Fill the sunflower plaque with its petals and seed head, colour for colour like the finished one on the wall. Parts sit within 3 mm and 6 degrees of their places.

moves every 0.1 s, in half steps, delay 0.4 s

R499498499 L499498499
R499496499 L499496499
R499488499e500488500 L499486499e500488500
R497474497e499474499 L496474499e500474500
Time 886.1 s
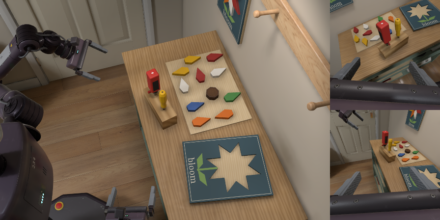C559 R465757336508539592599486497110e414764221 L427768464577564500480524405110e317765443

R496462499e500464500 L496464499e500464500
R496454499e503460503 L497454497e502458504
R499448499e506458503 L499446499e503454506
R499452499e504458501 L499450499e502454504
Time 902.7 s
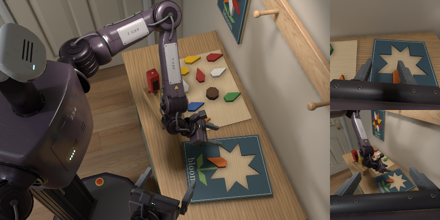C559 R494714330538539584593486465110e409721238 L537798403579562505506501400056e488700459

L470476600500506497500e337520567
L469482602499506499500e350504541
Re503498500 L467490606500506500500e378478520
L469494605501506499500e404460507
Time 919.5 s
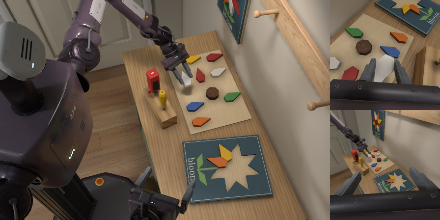C559 R494714330538539584593486465110e409721238 L511806471548571448427500432041e436694492

L529470410500454500500
L529476407500454500500
L529482410500452500500
L529488410501452499500
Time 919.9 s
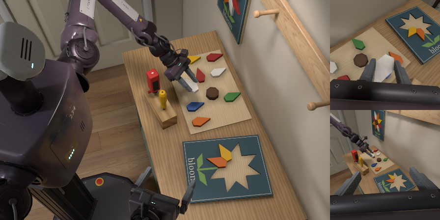C559 R494714330538539584593486465110e409721238 L517794453561571465451500413041e425688492

L526494413501454499500
L521498430500462500500
L516500447501470501500
L514500456503474500500
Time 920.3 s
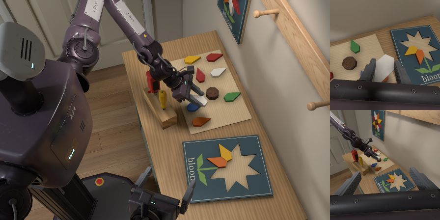C559 R494714330538539584593486465110e409721238 L524789433570571489485499401041e434694492

L513500460501476499500
L511504467500480500500e584544436
L506506476500484500500
L505504480500486500500
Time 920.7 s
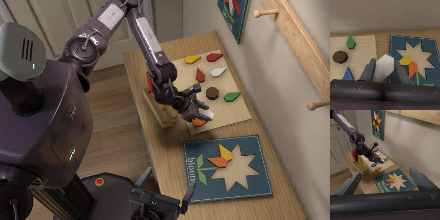C559 R494714330538539584593486465110e409721238 L529789418570571508511500401041e456706486

L502506480501488501500
L500510473500488503500e562506432
L500508473499488501500e576458421
L503506470499488501500e580424405
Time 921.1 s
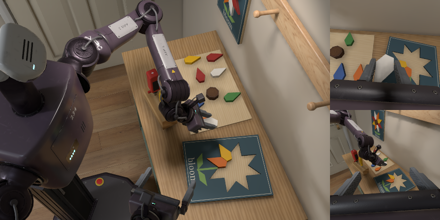C559 R494714330538539584593486465110e409721238 L531790410569570517525499403041e473715474

L508504480501486501500e574400391
L516506474503476500500e564416363
L519514455503468500500e550450340
L519528438501464499500e530486335
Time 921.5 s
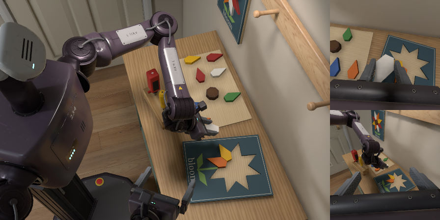C559 R494714330538539584593486465110e409721238 L532792404567571522532499405041e486716460

L521540427500460500500e509512340
L518554424499460501500e491542356
L516566430497466500500e478570382
L512574446499474499500e468582405
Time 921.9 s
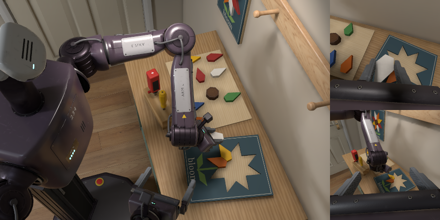C559 R494714330538539584593486465110e409721238 L536795396562570535550500413041e500699431

L507574466499484499500
L504566484499492499500
L501552496
L499534501499500501500
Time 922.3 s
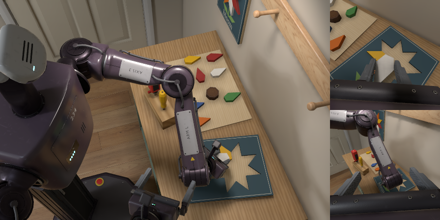C559 R494714329538539584593486465110e409721238 L541808380549570551572500431041e499707400

L497516503
L497504503500500500500
hold
hold
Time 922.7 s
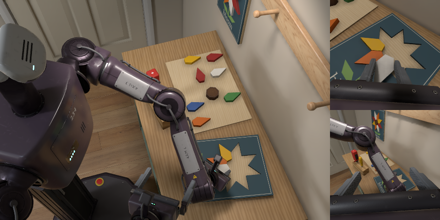C559 R494714330538539584593486465110e409721238 L542821376546570554576500435041e492721389

hold
hold
hold
hold
hold
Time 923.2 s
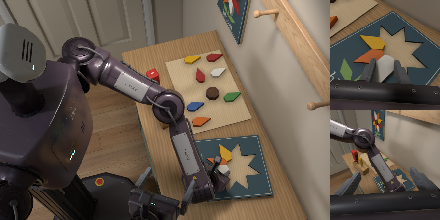C559 R494714329538539584593486465110e409721238 L542822377546571554576500435041e491723389

L499498504
hold
L499498504
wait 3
L499502501
L500506500
L499508501
L497508503
L500508506
L500508508
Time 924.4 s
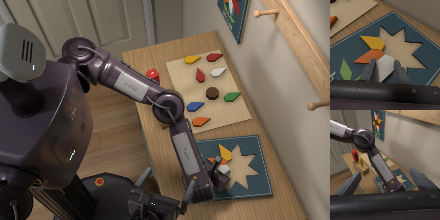C559 R494714330538539584593486465110e409721238 L542823377546571554576500435041e491723389

L499508507
L499508504
L496508502
L494506500e494516503
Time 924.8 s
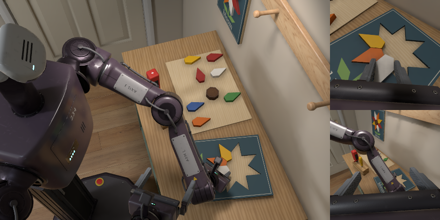C559 R494714329538539584593486465110e409721238 L543825377546571554576500435041e490725388

L494504500e494514503
L497506503
hold
hold
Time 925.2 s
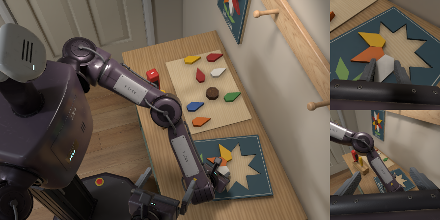C559 R494714330538539584593486465110e409721238 L542827377546571554576500435041e489726388

hold
L500500503
hold
hold
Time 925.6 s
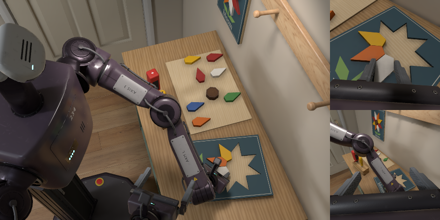C559 R494714330538539584593486465110e409721238 L542828377546570554576500435041e489728388

hold
L497498503
hold
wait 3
L497498503500500500510
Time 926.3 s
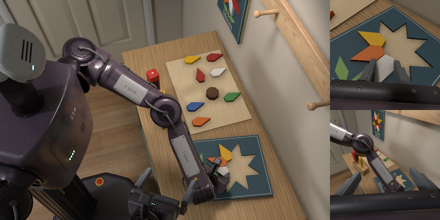C559 R494714329538539584593486465110e409721238 L542828377546570554576500435041e489728388

L499498501500500500508
hold
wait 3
L497490506
L497472506
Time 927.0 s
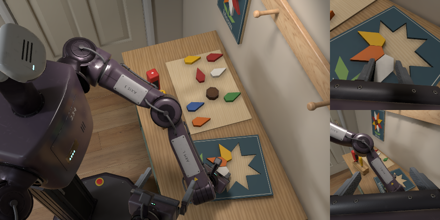C559 R494714330538539584593486465110e409721238 L542828377546570554576500435051e489728388

L496456519500502500507
L496450548501502499500
L499454578501502499500
L501464596501502499500
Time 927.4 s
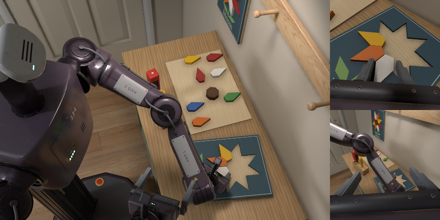C559 R494714329538539584593486465110e409721238 L542827377546570554576500435049e489727389

L501474608503504497500
L500480609503504497500
L499482608504502498500e507468578
L500486606504502498500e502470575
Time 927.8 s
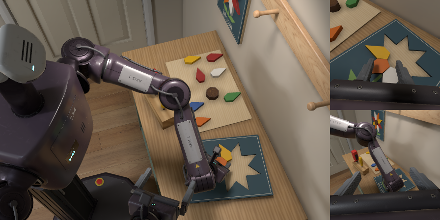C559 R494714329538539584593486465110e409721238 L542817386547570554575500434049e497718400

L500488609503504497500e493474581
L500490609503504497500e486484601
L500492609501504499500e468500614
L499496610501504499500e454506621
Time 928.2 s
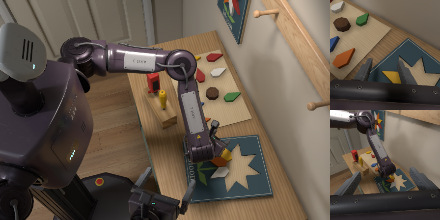C559 R494714330538539584593486465110e408721238 L543812409550568554573500432056e500710420

L500496609503504497500e445504615
L499496608503504497500e435500609
L499496608503504497500e429494600
L500496606503504497500e424494588
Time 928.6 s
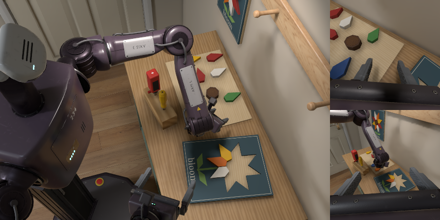C559 R494714330538539584593486465110e408721238 L543810433553566554571500430056e496706443

L500498606503504497500e422496578
L500500606501504496500e426498560
L501502605501506496500e430504547
L501504605503506497500e441508535
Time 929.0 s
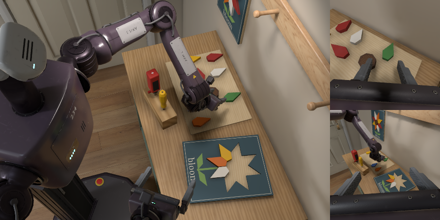C559 R494714330538539584593486465110e409721238 L543810457555564554570500428056e482706467

L500504606503506497500e453506525
L501506605501506496500e467506515
L501508605501504496500e482508508
L501514602503504497500e494510500
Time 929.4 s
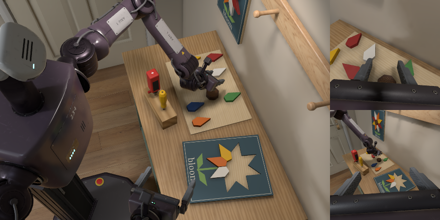C559 R494714330538539584593486465110e409721238 L544810481558562553568500427056e465706481

L501518593503506497500e504516496
L500524579
L498528558501502499500
L498530528
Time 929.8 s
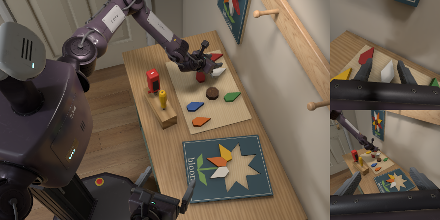C559 R494714330538539584593486465110e409721238 L544812505561559553566500425056e457707486

L498526509
hold
L497500497
hold
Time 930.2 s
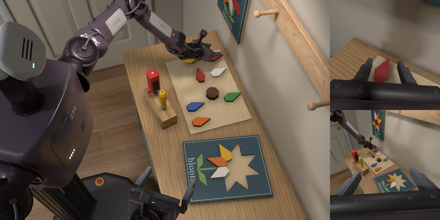C559 R494714330538539584593486465110e409721238 L545817523563557552564500423056e459711484

hold
hold
hold
hold
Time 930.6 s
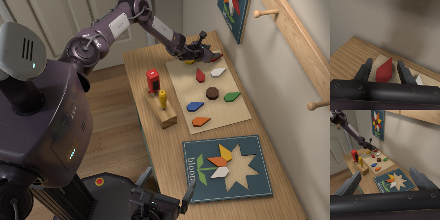C559 R494714330538539584593486465110e409721238 L545821525563557552564500423056e461714482

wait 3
L496496496
hold
hold
L500510497499502499500
L501524499
